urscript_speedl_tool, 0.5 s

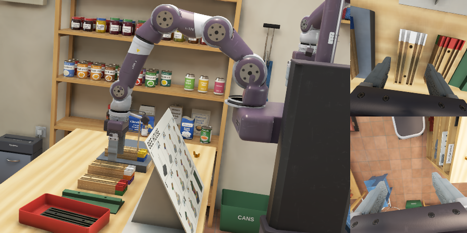R 505 254 1747, 0 100 0, -100 0 1, 94. L -148 519 1516, -1 100 0, -17 0 -99, 72. Base. Camera 611, 2 24 97, 99 -10 0

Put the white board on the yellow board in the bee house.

speedl(in_tool([0.000, 0.000, 0.000, 0.00, 0.00, 0.00]), a=5) # right
rq_move(0) # right
speedl(in_tool([-0.001, -0.002, 0.073, 0.00, 0.01, 0.00]), a=5) # left
rq_move(59) # left
set_base([0.000, 0.000, 0.000])
